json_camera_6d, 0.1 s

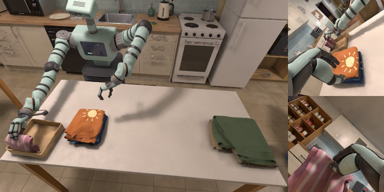R -607 198 711, 5 98 -21, 6 -22 -97, 0, tips 15 38 102, 18 50 105, 4 48 105. L -226 5 874, -18 77 62, 85 -20 49, 29, tips 12 -19 104, 18 -61 105, 3 -61 105. Base. Camera 1610, 2 -72 -70
{"right": {"position": [-0.607, 0.198, 0.711], "rotation": [0.997, -0.034, 0.068, 0.059, -0.215, -0.975], "gripper": 0.000, "thumb": [0.015, 0.038, 0.102], "index": [0.018, 0.050, 0.105], "middle": [0.004, 0.048, 0.105]}, "left": {"position": [-0.226, 0.005, 0.874], "rotation": [-0.504, -0.609, 0.612, 0.845, -0.203, 0.494], "gripper": 0.029, "thumb": [0.012, -0.019, 0.104], "index": [0.018, -0.061, 0.105], "middle": [0.003, -0.061, 0.105]}, "base": [0.000, 0.000, 0.000]}

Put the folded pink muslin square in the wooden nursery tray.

{"right": {"position": [-0.607, 0.204, 0.717], "rotation": [0.998, -0.022, 0.055, 0.050, -0.187, -0.981], "gripper": 0.000, "thumb": [0.017, 0.061, 0.088], "index": [0.016, 0.027, 0.094], "middle": [0.004, 0.037, 0.099]}, "left": {"position": [-0.226, 0.005, 0.875], "rotation": [-0.504, -0.609, 0.612, 0.845, -0.202, 0.495], "gripper": 0.029, "thumb": [0.012, -0.019, 0.104], "index": [0.018, -0.060, 0.105], "middle": [0.003, -0.061, 0.105]}, "base": [0.000, 0.000, 0.000]}
